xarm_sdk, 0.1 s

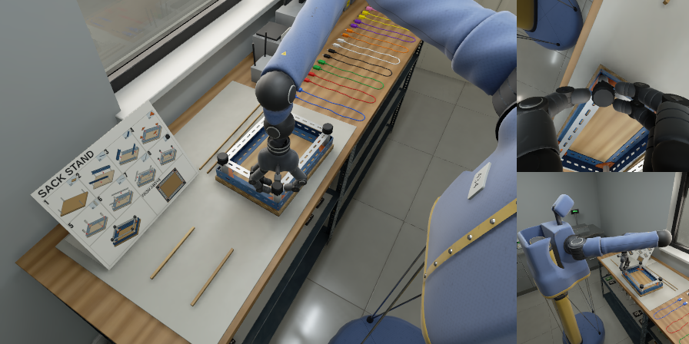R 563 -191 108, 0 0 -100, 97 23 0, 35, tips 0 -30 159, 15 27 161, -15 27 160. Base. Camera 369 443 987, 24 -59 -77, -94 -35 -2
arm.set_servo_cartesian([563.1, -191.4, 108.5, -179.8, -0.1, 103.5])
arm.set_gripper_position(195)
arm.move_thumb(0.0, -30.2, 159.1)
arm.move_index(15.2, 27.2, 160.7)
arm.move_middle(-15.2, 27.4, 160.2)
base.move(0.0, 0.0, 0.0)

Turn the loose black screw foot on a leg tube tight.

arm.set_servo_cartesian([563.0, -191.7, 108.2, -179.8, -0.1, 107.8])
arm.set_gripper_position(194)
arm.move_thumb(0.0, -29.7, 158.1)
arm.move_index(15.2, 27.7, 160.6)
arm.move_middle(-15.2, 27.9, 160.2)
base.move(-0.1, 0.0, 0.0)
